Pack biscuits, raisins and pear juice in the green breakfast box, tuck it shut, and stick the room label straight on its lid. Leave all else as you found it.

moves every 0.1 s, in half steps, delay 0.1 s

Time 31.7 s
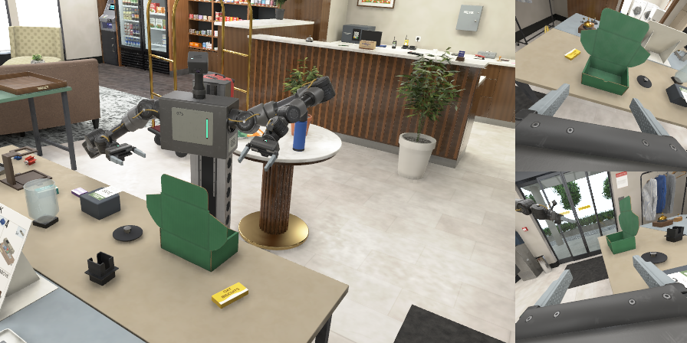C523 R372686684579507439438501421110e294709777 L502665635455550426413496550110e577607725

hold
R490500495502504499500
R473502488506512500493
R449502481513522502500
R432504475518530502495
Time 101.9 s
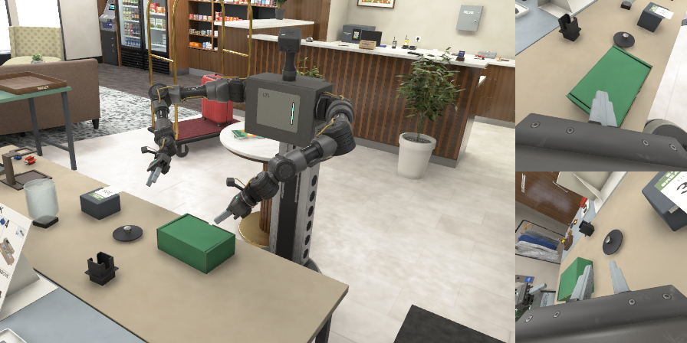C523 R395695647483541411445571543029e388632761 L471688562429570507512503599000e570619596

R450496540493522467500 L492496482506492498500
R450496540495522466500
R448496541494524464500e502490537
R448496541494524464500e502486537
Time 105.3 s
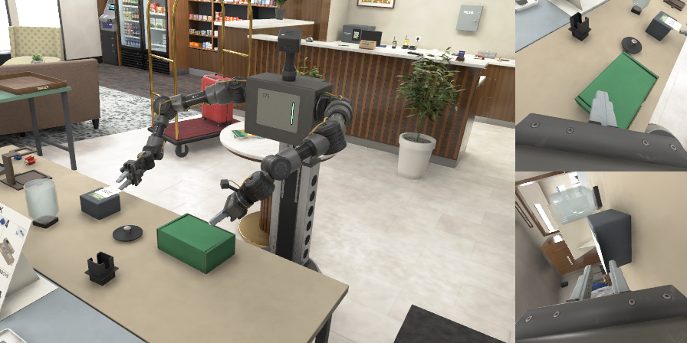C523 R359709662468517407510598514029e392650764 L470688559429570506509500600000e567619596

R487502481
hold
R500498500
R501498502500500500471
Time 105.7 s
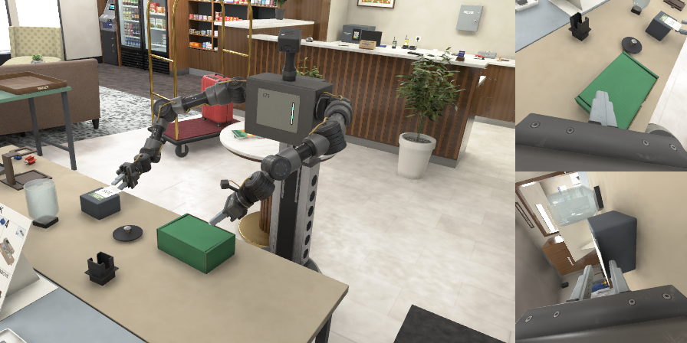C523 R356710659467517407510599514029e392651762 L470688559429570506509500600000e567619596

hold
R500500500
hold
hold
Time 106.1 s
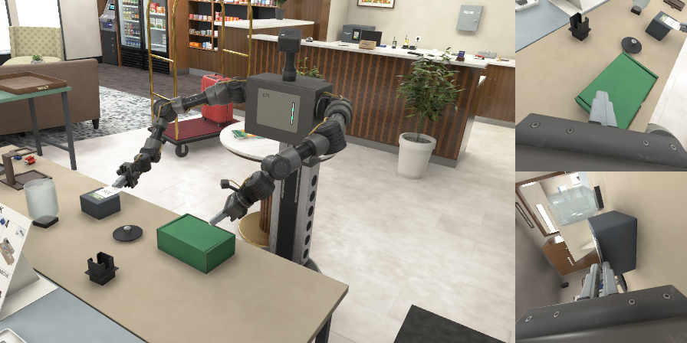C523 R356710659467517407510599514000e392651762 L470688559429570506509500600000e567619596

hold
hold
hold
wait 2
R502478499
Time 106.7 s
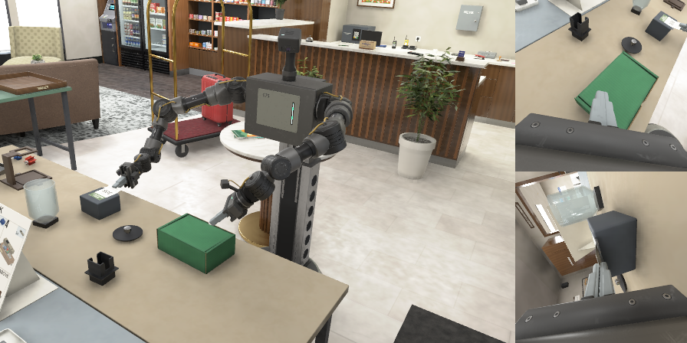C523 R356710659467517407510599514000e392651762 L470688559429570506509500600000e567619596

R503456501
R504434505e486450528
R510426509
R525422500
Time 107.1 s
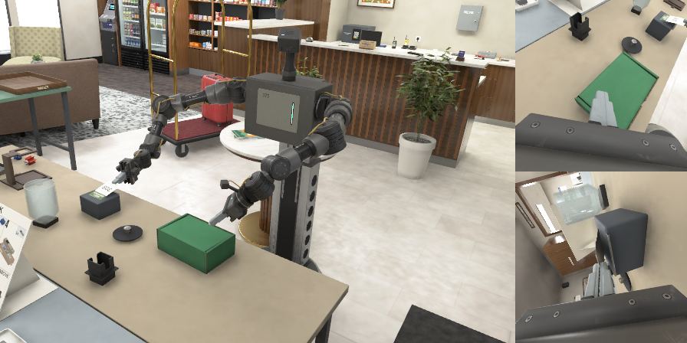C523 R357701659467517407510599514000e390643766 L470688559429570506509500600000e567619596

R545434484
R569458462
R587482441e498502463
R598498428e500516439
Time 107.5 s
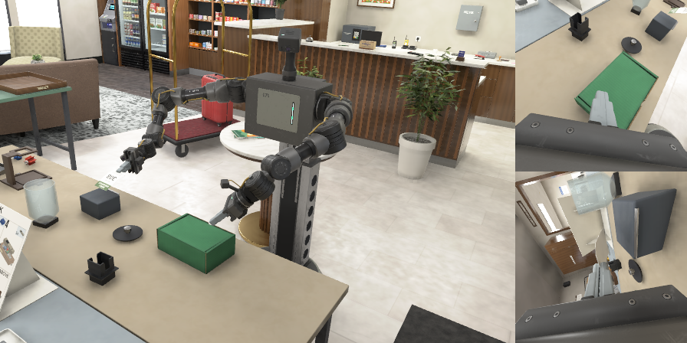C523 R369690653467517407510599514000e389639767 L470687560429570506509501600000e567619596

R597500427e503522429
R598504428e507528428
R599500430e511530422
R599500430
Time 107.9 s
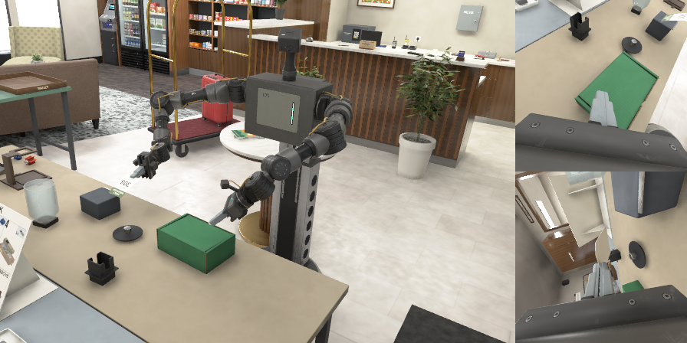C523 R388690639467517407510599514000e390644753 L470688559429570506509500600000e567619596

R600500428500502500500
R600502428
R600502428e534534408
R598500428e540530406
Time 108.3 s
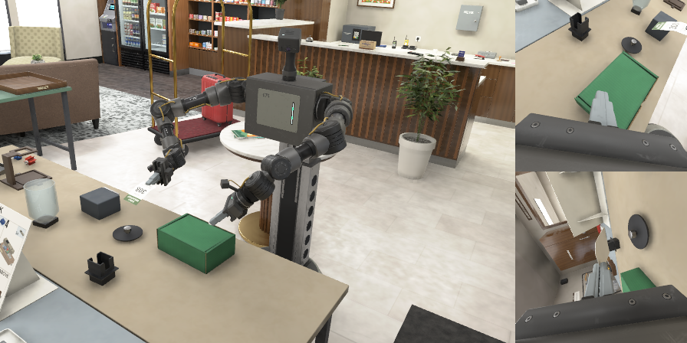C523 R405690626466517407510598514000e395651736 L470688559429570506509500600000e567619596

R596500429e544528407
R599500430e552532410
R598500428e558530410
R600500428e566528410
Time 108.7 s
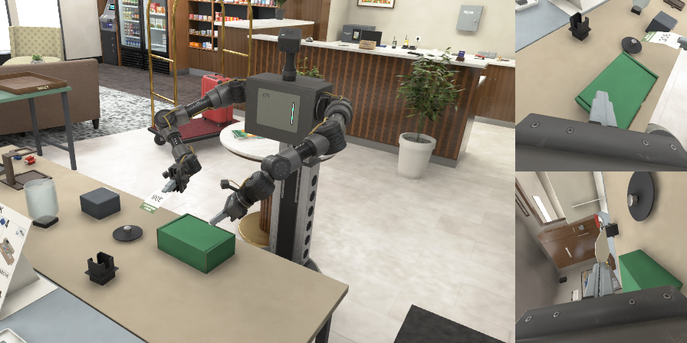C523 R426690610466517407510598514000e405657718 L470688559429570506509500600000e567619596

R598500428e570524413
R600500428e575522417
R597500431e579520422
R596500433e581518428 L500498500
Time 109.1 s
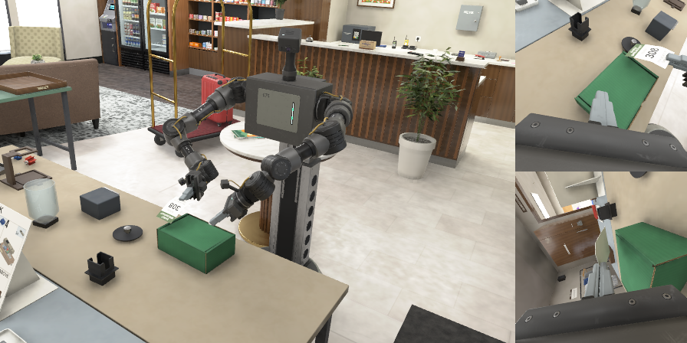C523 R443690598466517407510599514000e419661701 L470688559429570506509500600000e567619596

R587500439e578514437
R566500452
R546498467
R524500483
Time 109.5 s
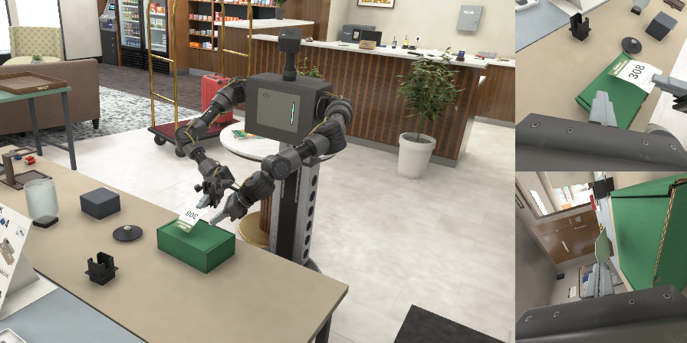C523 R458691586466517408510599514000e432663692 L470687559429570506509500600000e567619596

hold
hold
hold
hold
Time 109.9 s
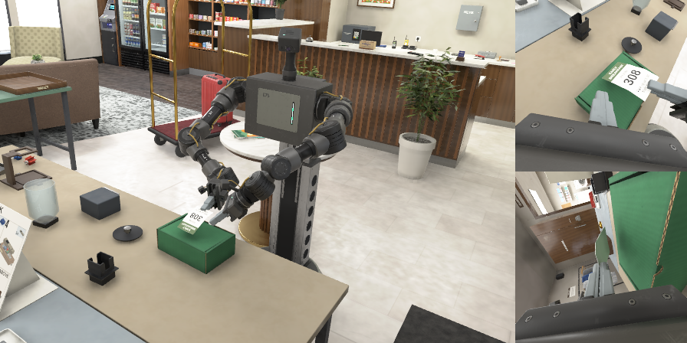C523 R460691585466517408510598514000e433664691 L470687559429570506509500600000e567619596

R501514502 L480510511
R501530504 L457524521
R501542504500502500500 L428540535
R499540503 L413546542
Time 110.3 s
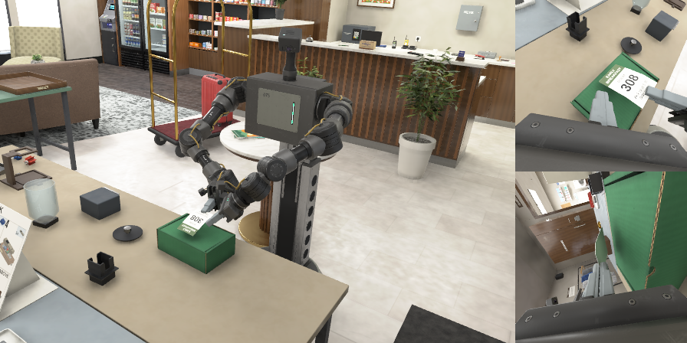C523 R460696585465517408510598514000e435666691 L461693564429571506509500600000e561623598

R501536504503500497500 L410550546
R504534505505500496500 L423546539500500500500
R504528505505500496500 L451546525
R503524503505500496500 L479544512
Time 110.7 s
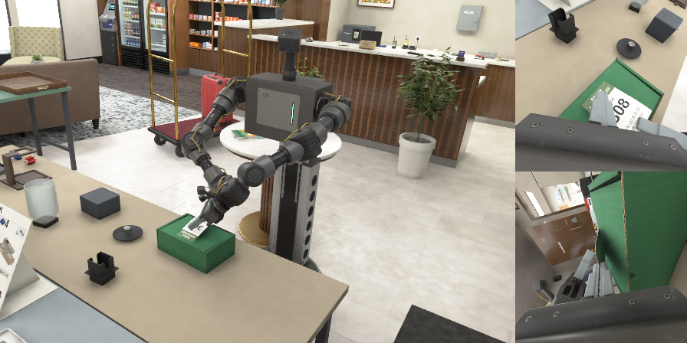C523 R461703586466520408512598517000e437670693 L448702571430571507509500600000e545631606

R503514501 L496540501
L500530500
hold
R501500502 L502510499
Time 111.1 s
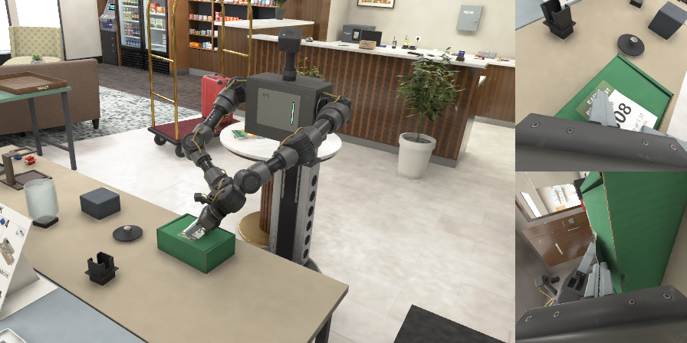C523 R461704586466521408513598518000e437671693 L448706571429570507509500600000e543635608

hold
hold
hold
R500498500500500500514 L500506500
R500496500
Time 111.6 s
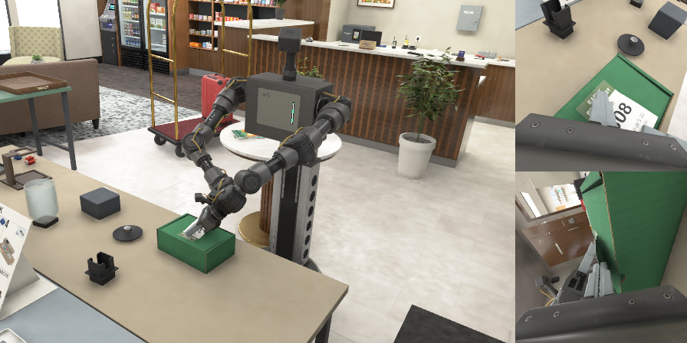C523 R461704586466521408513598518000e437671693 L448706571429570507509500600000e543636608

hold
R501496504
R507496521
R515496539500500500503e485490501
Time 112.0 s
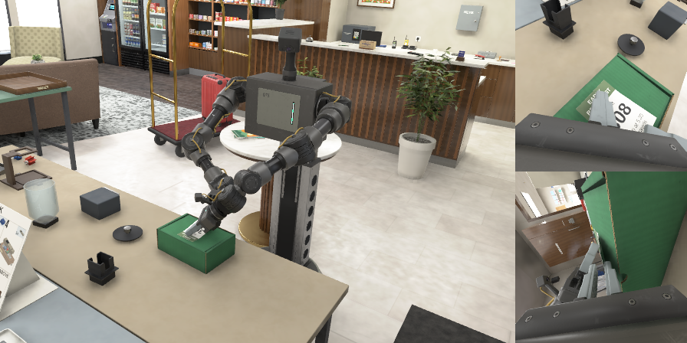C523 R462703587466521408513598518014e436670693 L448706571429570507509500600000e543635608

R518490553
R514482559500500500516
R497468566500492500500
R473458575500486500523
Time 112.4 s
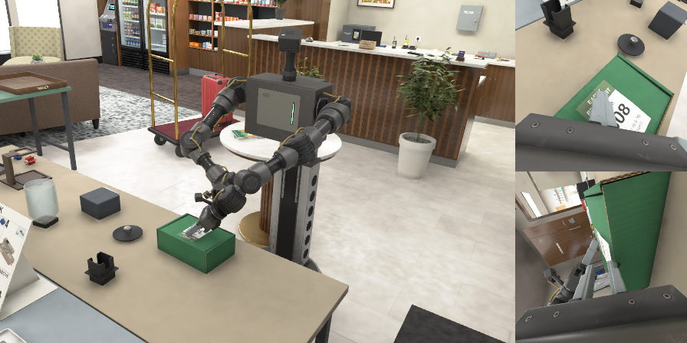C523 R465700597467521408513597518033e431667694 L448706571429570506509500600000e543636608

R446452578500478500500
R433454576500474500525e379432584 L500504500
R427456571500472500500e379420596 L504494507
R434462567500472500512e396420597 L512486517
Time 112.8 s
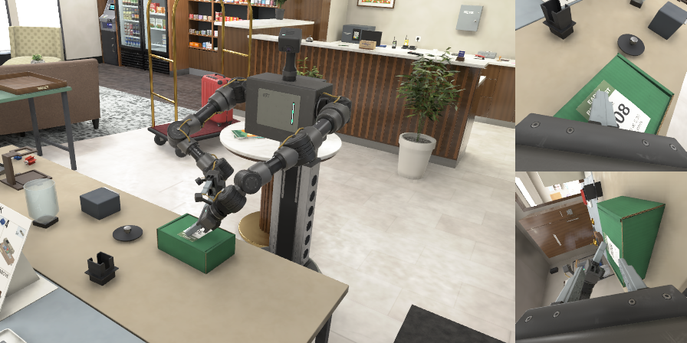C523 R455691612481522404510597520072e410655708 L448706571429570506509500600000e544635607

R449470554500478500500e424436581 L524486532
R466478537500484500500 L531496540
R483488518 L524508532
R492496507500496500500 L513518514
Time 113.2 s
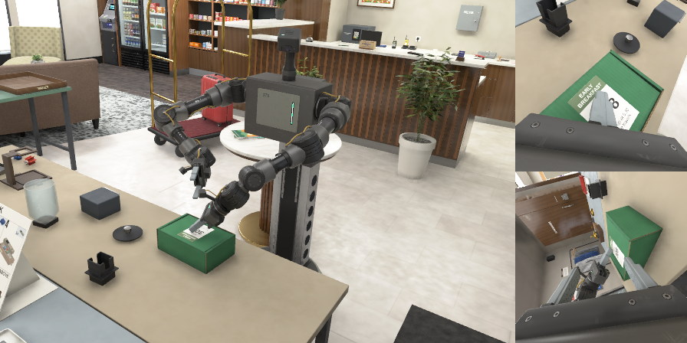C523 R446686622494522403507597521080e399645721 L453705578429571506509500600000e554631602

L503518503
hold
hold
L501504502
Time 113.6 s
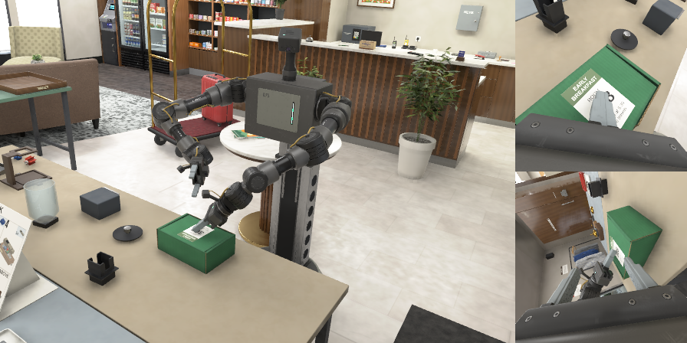C523 R446686622494522403507598521080e399645721 L453707578429570506509500600000e554632602

L506494511
L513486521
L525486536
R503498501 L531496542e541480484
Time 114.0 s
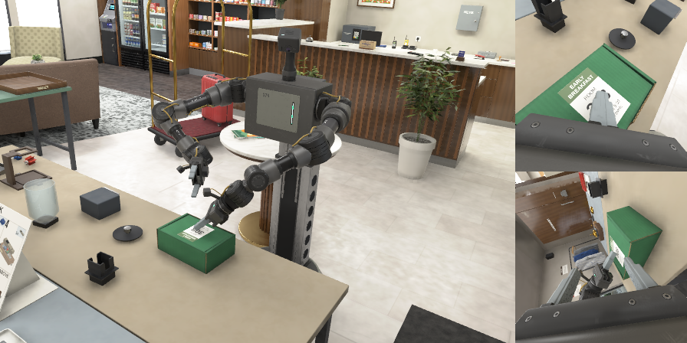C523 R445686622494522403507597521080e399645721 L455705581429571506509500600000e559630600

L524512534e528498490
L512518515e509510497
L501516504e498510501
hold
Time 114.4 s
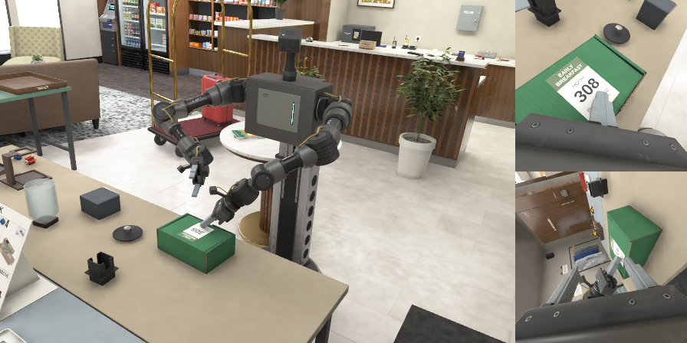C523 R446686622494522403507597521080e399645721 L459707586429570506509500600000e562630598

hold
hold
L500506500
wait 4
R497500499
hold
hold
R499502498
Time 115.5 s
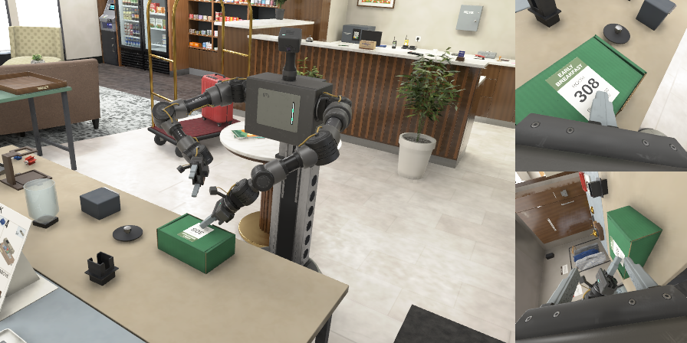C523 R446686622494522403507598521080e399645721 L459707586429570506509500600000e562630598

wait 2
L500486500
L502464499499500498513
L518442496500498500500
L541436497500494500534
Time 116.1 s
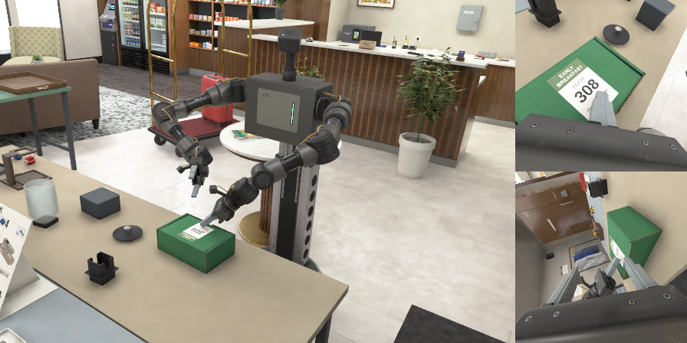C523 R445686622494522403507597521080e399645721 L459701585429571506509500600005e564626597

L569436491500490500500
L583438489500488500536
L590442486502488499500
L588442487502488499525
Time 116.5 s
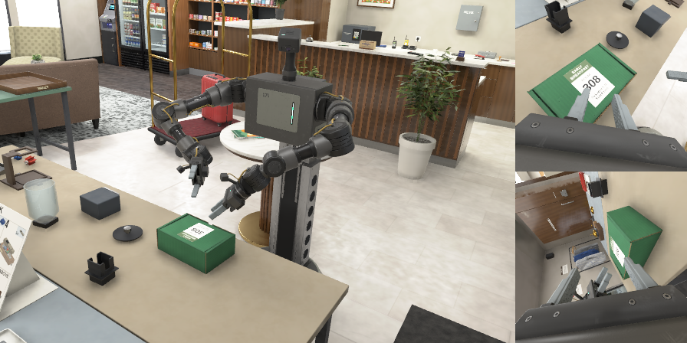C523 R446686622494522403507597521080e399645721 L472690584429570501502501600054e581617594

L585444488500488500500
L577450491500488500511
L559462493500492500500
L540474495502494499500
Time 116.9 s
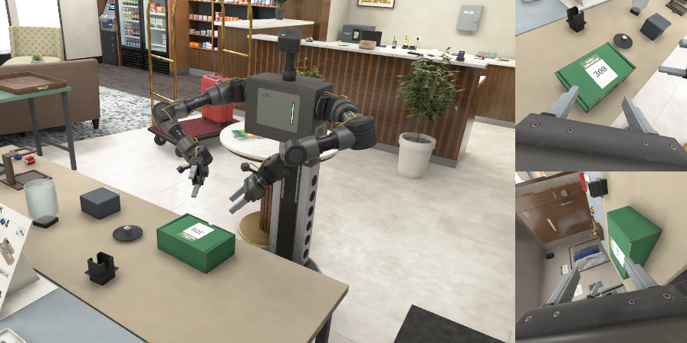C523 R446686622494521402507598521080e399645721 L489679581429570495493501600080e598611594

L520488495
hold
L500500500
hold
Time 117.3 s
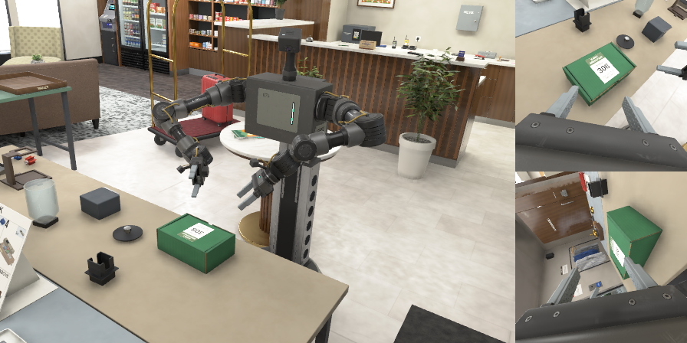C523 R445686622494522403507597521080e399645721 L492678580429571494492500600080e600610594

hold
hold
hold
hold
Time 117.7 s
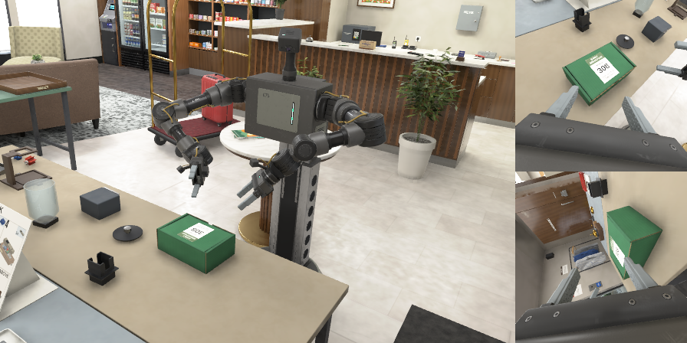C523 R446686622494522403507597521080e399645721 L492678580429571494492500600080e600610594

hold
hold
hold
hold
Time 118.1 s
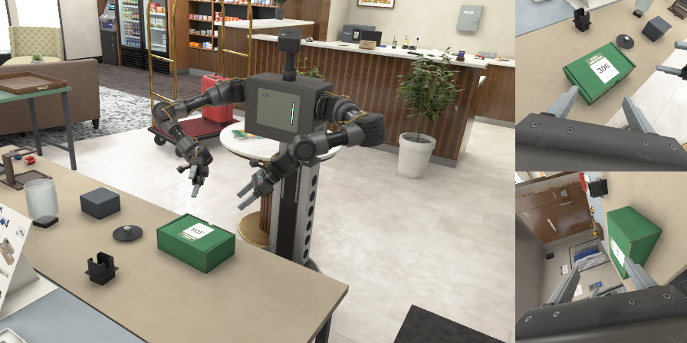C523 R445686622494522403507597521080e399645721 L492678580429571494492500600080e600610594

done
